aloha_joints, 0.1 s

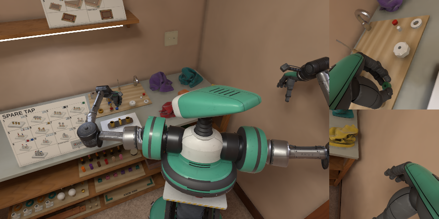R joints 52 108 11 112 113 -97 25, 331 -371 388, 0 0 -100, 100 0 0, 96, tips 15 -12 123, 21 106 124, 4 106 125, -13 107 122, -28 104 102. L joints 128 100 -113 93 94 -59 -15, 466 555 76, 0 0 -100, -99 10 0, 10, tips 16 -36 123, 23 -60 125, 6 -62 125, -10 -43 57, -22 -41 51. Torso joints 210. Base. Camera -492 74 920, 75 12 -66, 16 -99 0
[2.230, 1.745, -1.969, 1.616, 1.645, -1.031, -0.256, 0.10, 0.016, -0.036, 0.123, 0.023, -0.060, 0.125, 0.006, -0.062, 0.125, -0.010, -0.043, 0.057, -0.022, -0.041, 0.051, 0.900, 1.893, 0.187, 1.959, 1.975, -1.696, 0.428, 1.00, 0.015, -0.012, 0.123, 0.021, 0.106, 0.124, 0.004, 0.106, 0.125, -0.013, 0.107, 0.122, -0.028, 0.104, 0.102, 0.210, 0.000, 0.000, 0.000]

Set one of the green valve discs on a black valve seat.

[2.301, 1.928, -1.922, 1.832, 1.516, -1.158, -0.126, 0.00, 0.016, -0.045, 0.120, 0.023, -0.056, 0.124, 0.006, -0.055, 0.122, -0.010, -0.043, 0.056, -0.022, -0.041, 0.051, 0.903, 1.890, 0.184, 1.961, 1.972, -1.696, 0.429, 1.00, 0.015, -0.012, 0.123, 0.021, 0.106, 0.124, 0.004, 0.106, 0.125, -0.013, 0.107, 0.122, -0.028, 0.104, 0.102, 0.211, 0.000, 0.000, 0.000]
